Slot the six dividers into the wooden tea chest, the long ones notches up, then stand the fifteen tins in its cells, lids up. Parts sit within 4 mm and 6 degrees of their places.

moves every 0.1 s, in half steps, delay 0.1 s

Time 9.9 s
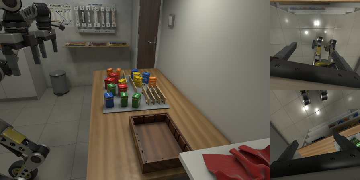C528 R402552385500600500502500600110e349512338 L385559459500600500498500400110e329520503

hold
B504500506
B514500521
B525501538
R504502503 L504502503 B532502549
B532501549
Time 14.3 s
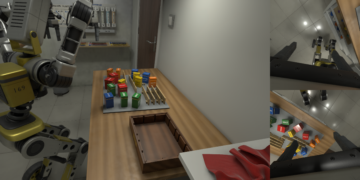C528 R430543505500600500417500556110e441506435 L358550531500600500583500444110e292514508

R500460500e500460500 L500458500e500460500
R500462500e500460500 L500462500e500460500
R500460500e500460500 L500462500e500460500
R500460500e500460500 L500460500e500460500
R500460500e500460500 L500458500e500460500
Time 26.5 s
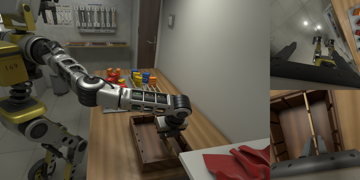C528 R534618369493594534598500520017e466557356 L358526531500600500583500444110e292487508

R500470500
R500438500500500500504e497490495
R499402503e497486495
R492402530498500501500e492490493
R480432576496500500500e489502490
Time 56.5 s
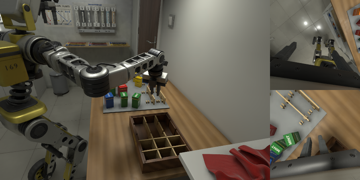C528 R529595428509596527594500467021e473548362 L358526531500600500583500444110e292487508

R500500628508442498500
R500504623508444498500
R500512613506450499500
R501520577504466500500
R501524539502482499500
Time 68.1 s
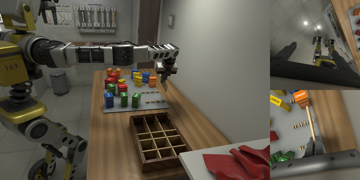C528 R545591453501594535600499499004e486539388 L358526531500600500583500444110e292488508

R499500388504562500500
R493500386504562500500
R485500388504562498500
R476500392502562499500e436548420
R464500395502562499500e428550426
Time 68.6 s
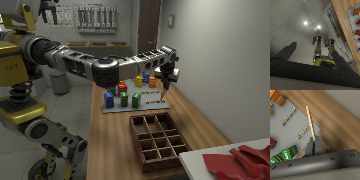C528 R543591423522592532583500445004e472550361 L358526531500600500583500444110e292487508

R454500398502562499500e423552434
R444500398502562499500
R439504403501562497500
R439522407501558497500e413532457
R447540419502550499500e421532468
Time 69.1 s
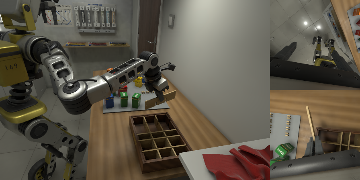C528 R530591395539591516539499408004e449562345 L358526531500600500583500444110e292487508

R466550450500532500500e448522482
R486546480498514501500
R498528496
R500510500
hold
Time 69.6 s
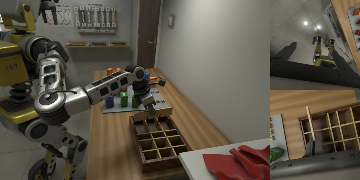C528 R524601386542591508520500402004e441565342 L358526531500600500583500444110e292487508

hold
R500520500
R498540501
R495532498
R490514498501500502500
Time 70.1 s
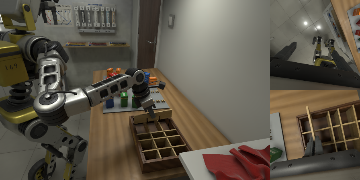C528 R523606386541591508520499402004e441565342 L358526531500600500583500444110e292487508

R493508499499500507500
R497514499498500514500
R500522500498500514500e521500508
R500530500498500510500
R500534500
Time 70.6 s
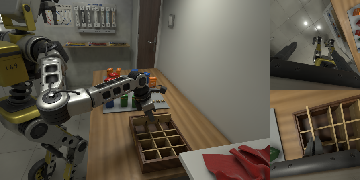C528 R523611386535594507520500402004e443565343 L358526531500600500583500444110e292488508

R500536500
R500528500
R500516500
R500506500
hold
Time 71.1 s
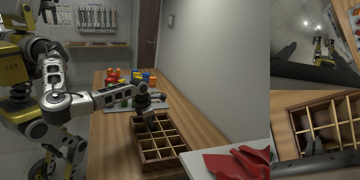C528 R523617386533594507520500402004e444565343 L358526531500600500583500444110e292487508

hold
R500500500500500500513
hold
hold
hold
R500490500
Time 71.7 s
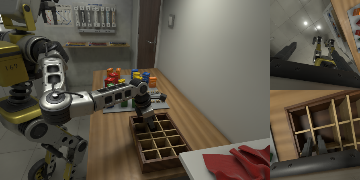C528 R523618386534594507520500402017e443565343 L358526531500600500583500444110e292487508

R500472500e501502502
R501440502500500500534e503498501
R501406502e512486501
R504404527e533478509
R510430573e556474520
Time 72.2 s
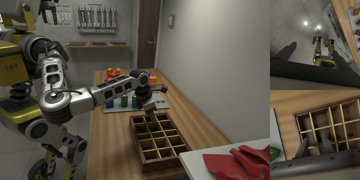C528 R523605386534594507520500402052e444564343 L358526531500600500583500444110e292487508

R515462608e576472535
R516486625e583466545
R516496629500502500500e586460557
R516500629e584454567
R516500629
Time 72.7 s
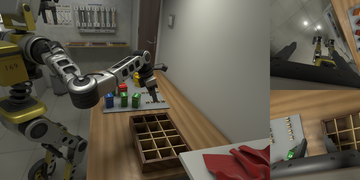C528 R527595417534594506519500402051e469552358 L358526531500600500583500444110e292487508

R517500631
R516500629
R516500629
R518500628502502499500
R516500629e537458626
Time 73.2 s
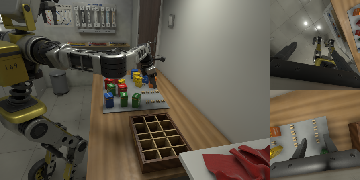C528 R531595449534594506519500402051e483541379 L358526531500600500583500444110e292487508

R517498631e525466630
R519494630e513480633
R517502627500500500500e501492634
R517508622
R513516600
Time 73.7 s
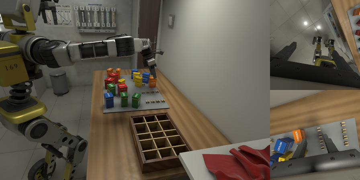C528 R535595487533594505517499402051e488534423 L358526531500600500583500444110e292487508

R508524560502500499500
R506522526
R505512506
hold
hold
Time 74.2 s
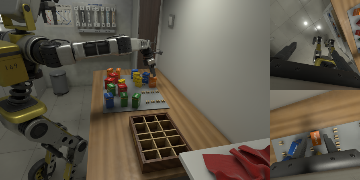C528 R537600499534594506517500401051e486538433 L358526531500600500583500444110e292487508

hold
hold
R502516499
R502532499
R502540499
R502538499
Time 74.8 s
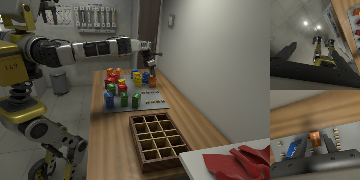C528 R537604499534594506517500402051e486540433 L358526531500600500583500444110e292487508

R500524500
R500510500500500500460
R500502500500500500460
R500500500500500500468
hold
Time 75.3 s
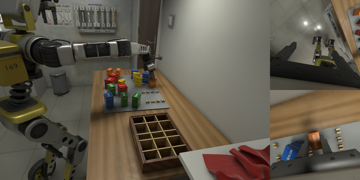C528 R537609499534594506517500402031e486542434 L358526531500600500583500444110e292487508

R500498500
R500480500
R500456500
R500418500
R499392494
R504394465
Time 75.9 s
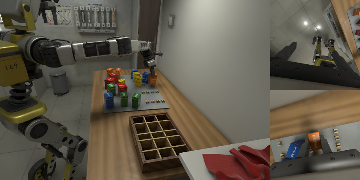C528 R537596499534594506517500402031e486535431 L358526531500600500583500444110e292487508

R509418430
R515456396
R515486376500498500500
R515500367e502508376
R515500367
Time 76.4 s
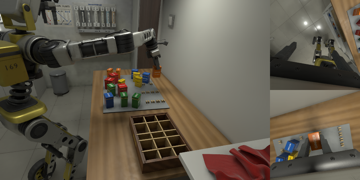C528 R540581475534594507518500402031e488531403 L358526531500600500583500444110e292487508

R515500367
R515502367
R511502367
R506500367
R502500367498500501500
